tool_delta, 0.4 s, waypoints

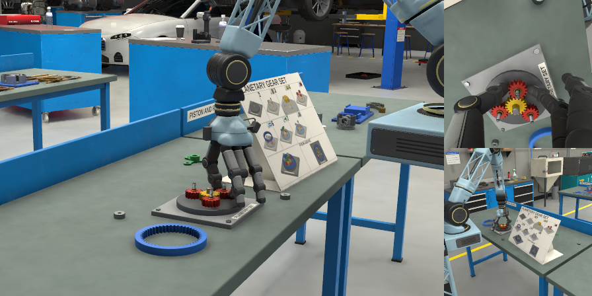R 19 441 1507, 0 100 -1, 61 -1 -79, 36, tips 0 -31 176, 30 95 176, 0 28 178, -30 94 177. Camera 1351, 1 22 97, 100 -3 0

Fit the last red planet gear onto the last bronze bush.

R499500492500500500509t500494500i500502499m500506500r500502499
